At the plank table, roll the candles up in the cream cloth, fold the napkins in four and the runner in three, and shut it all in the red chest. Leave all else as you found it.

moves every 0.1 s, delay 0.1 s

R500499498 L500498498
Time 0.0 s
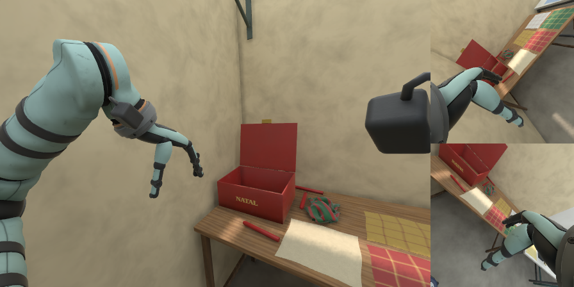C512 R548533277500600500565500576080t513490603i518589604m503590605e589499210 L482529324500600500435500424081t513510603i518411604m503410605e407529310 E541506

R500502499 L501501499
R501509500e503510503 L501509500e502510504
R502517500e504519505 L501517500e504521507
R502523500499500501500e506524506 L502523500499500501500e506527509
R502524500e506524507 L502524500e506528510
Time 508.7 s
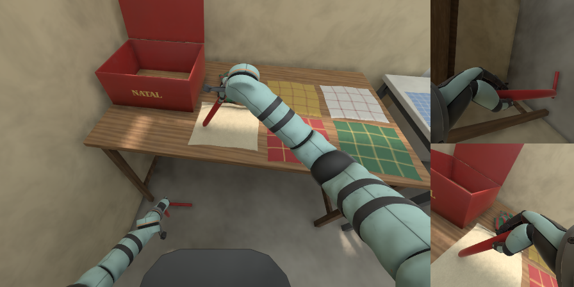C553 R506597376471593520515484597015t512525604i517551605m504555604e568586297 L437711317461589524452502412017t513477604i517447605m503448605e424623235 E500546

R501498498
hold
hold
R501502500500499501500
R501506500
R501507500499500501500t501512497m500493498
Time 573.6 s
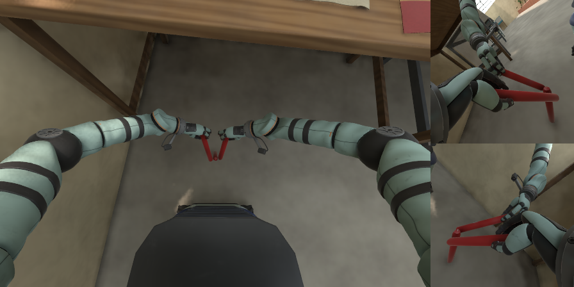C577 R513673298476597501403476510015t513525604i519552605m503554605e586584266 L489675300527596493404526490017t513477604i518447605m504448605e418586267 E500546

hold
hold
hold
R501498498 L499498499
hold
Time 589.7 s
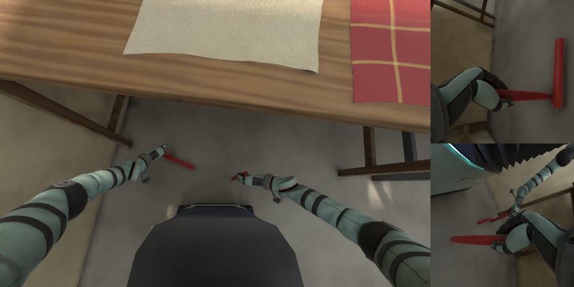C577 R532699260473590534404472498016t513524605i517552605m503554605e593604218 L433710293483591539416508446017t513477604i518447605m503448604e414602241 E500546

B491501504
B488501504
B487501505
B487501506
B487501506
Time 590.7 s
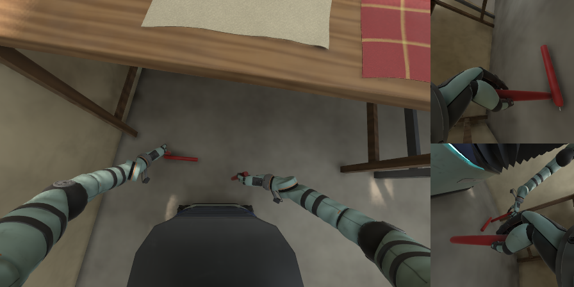C577 R532699260473590534404472498016t513524605i517552605m503554605e593605218 L433710293483591539416508446017t513477604i518447605m503448604e414602242 E500546

B498499501
B495498502
B493498503
B490498504
B488497504
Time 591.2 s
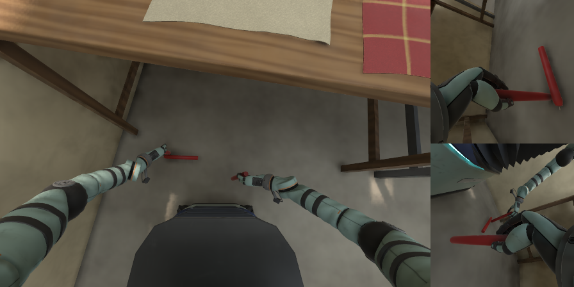C577 R532699260473590534404472498016t513524605i517552605m503554605e594604217 L433710293483591539416508446017t513477604i518447605m503448604e414602241 E500546

B487496505
B487496506
B488496505
Rt499514495m500495498 B488497504
B490498504
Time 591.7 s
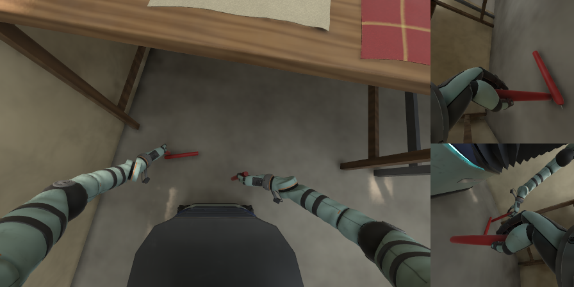C577 R532699260473590534404473498016t513524605i517552605m503554605e594605217 L433710293483591539416508446017t513477604i518447605m503448604e414602241 E500546

B492498503
B495498502
Rt502513496i500494498m501494498
Li499511497m501503500
hold
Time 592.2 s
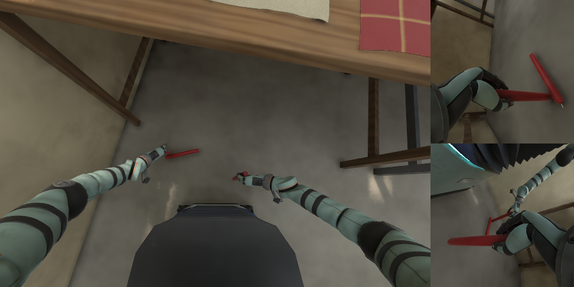C577 R532699260473590534404472498016t511525604i518552605m503555605e593605218 L433710293483591539416508446017t512477604i518447605m503448604e414602242 E500546

hold
hold
hold
hold
L500497497500501500500
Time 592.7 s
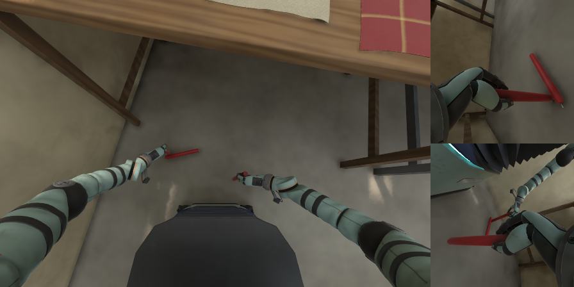C577 R532699260473590534404472498016t512525604i518552605m504555605e594605218 L433710293483591539416508446017t513477604i517447606m504448605e414602242 E500546

L500497494500503500500
L502497491499505500500
L503497487499507500500
L504498484499508499500
L506498482499509499500
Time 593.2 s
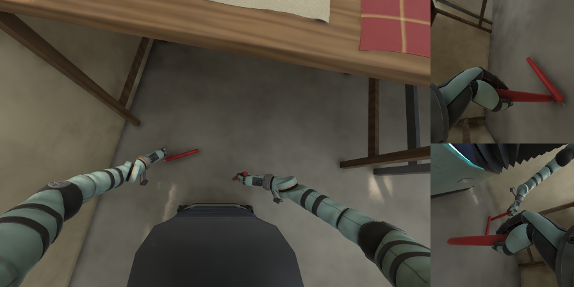C577 R532699260473590534404472498016t512525604i518552605m504555605e594605218 L434710288487591539412507454017t512477604i517447606m504448605e411601241 E500546

L507497482499510499500
L508497482499510499500t503485496i500511496m500504498
Rt503513496m500493497 L509497483500510499500
L508497484500510499500
L508498484499509499500
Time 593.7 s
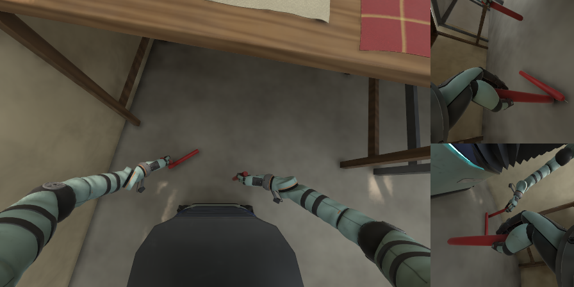C577 R532699260473590534404472498016t512524604i518552605m504554605e594605218 L439710279496591540405509471017t513477604i518447606m504448605e408600241 E500546

L509498484499509499500
L510498484499510499500
L510498484499510499500
L511498485499510499500
L511497486500509499500
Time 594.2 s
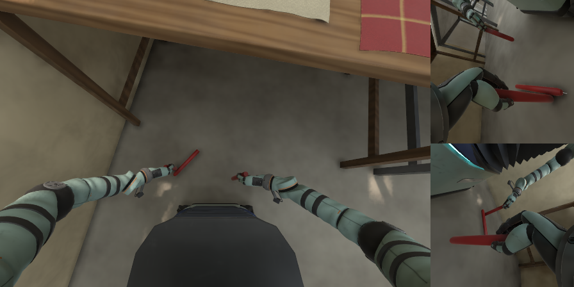C577 R532699260473590534404472498016t513524604i518552605m503554605e594605218 L444710270505592539401510489017t513477604i518447606m504448605e408599241 E500546

L512497487500509499500
L513498488499510499500
L514498489500510499500
L514498489500509499500
L515498490499508499500
